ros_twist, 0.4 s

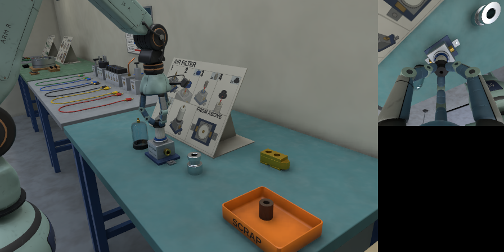R 416 98 128, 0 0 -100, -90 -44 0, 20, tips 0 -17 147, 17 9 146, -16 9 146. Base. Camera 19 -712 439, 50 79 -35, 83 -55 -6

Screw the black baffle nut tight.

twist: {linear: {x: 0.002, y: 0.001, z: 0.000}, angular: {x: 0.00, y: 0.00, z: 0.14}}
gripper: {position: 0.022}
thumb: {thumb_x: 0.000, thumb_y: -0.034, thumb_z: 0.013}
index: {index_x: 0.038, index_y: 0.023, index_z: 0.018}
middle: {middle_x: -0.035, middle_y: 0.022, middle_z: 0.018}
cmd_vel: {linear: {x: 0.000, y: 0.000}, angular: {z: 0.000}}
